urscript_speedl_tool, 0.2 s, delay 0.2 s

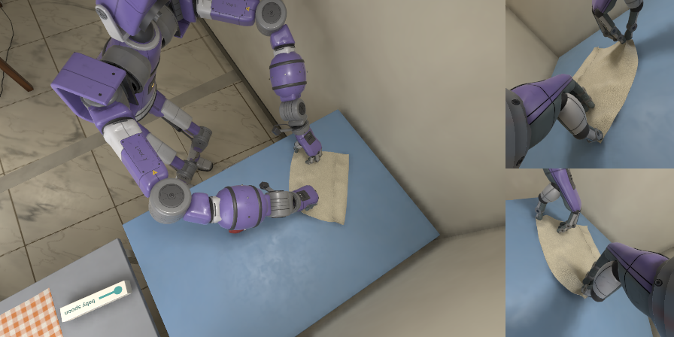R 180 955 247, 12 99 -7, 86 -7 51, 0, tips 16 30 123, 20 44 123, 5 43 124, -12 47 122. L 207 990 432, 2 100 -2, -72 3 69, 45, tips 14 -5 124, 21 -65 126, 4 -65 125, -13 -64 122. Base. Camera 1785, 1 93 36, 100 -1 0

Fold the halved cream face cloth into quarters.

speedl(in_tool([0.000, 0.000, 0.000, 0.00, 0.00, 0.00]), a=5) # right
rq_move(255) # right
set_thumb([0.000, 0.000, 0.000]) # right
set_index([0.000, 0.000, 0.000]) # right
set_middle([0.000, 0.000, 0.000]) # right
set_ring([0.000, 0.000, 0.000]) # right
speedl(in_tool([0.000, -0.013, 0.000, 0.00, 0.00, 0.00]), a=5) # left
rq_move(194) # left
set_thumb([0.000, 0.000, 0.000]) # left
set_index([0.000, 0.019, 0.001]) # left
set_middle([0.000, 0.016, 0.000]) # left
set_ring([0.000, 0.019, 0.000]) # left
set_base([0.000, 0.000, 0.00])
